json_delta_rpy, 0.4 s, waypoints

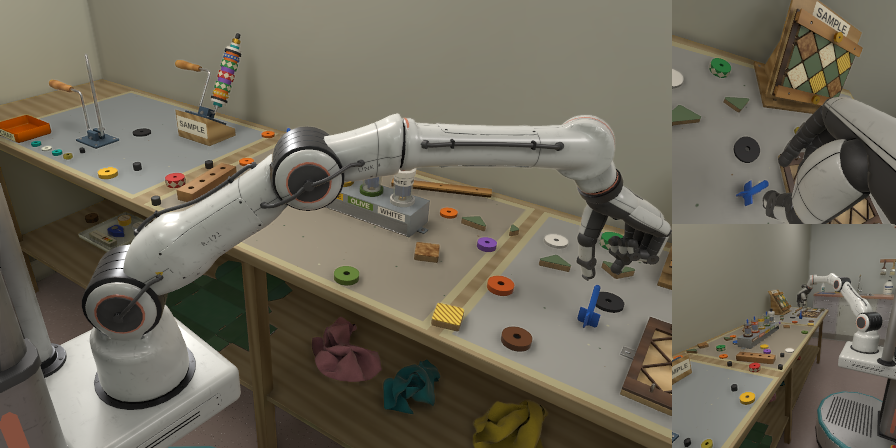R 711 -514 934, 0 0 -100, 87 -49 0, 22, tips 22 36 176, 22 96 178, 9 62 106, -14 58 93, -30 55 85. Base. Camera -250 -747 1518, 63 59 -50, 69 -73 1

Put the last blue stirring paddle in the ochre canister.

{"arm": {"position": {"x": 2.0, "y": 1.1, "z": -33.3}, "rotation": {"roll": 0.1, "pitch": 0.1, "yaw": 0.0}, "thumb": {"thumb_x": 0.1, "thumb_y": -0.1, "thumb_z": 0.0}, "index": {"index_x": -0.2, "index_y": 0.3, "index_z": 0.0}, "middle": {"middle_x": 0.0, "middle_y": 0.2, "middle_z": -0.5}, "ring": {"ring_x": 0.0, "ring_y": 0.1, "ring_z": -0.3}, "little": {"little_x": 0.4, "little_y": -0.1, "little_z": -0.1}}, "base": {"forward": 0.0, "left": 0.5, "turn_left": 0.0}}
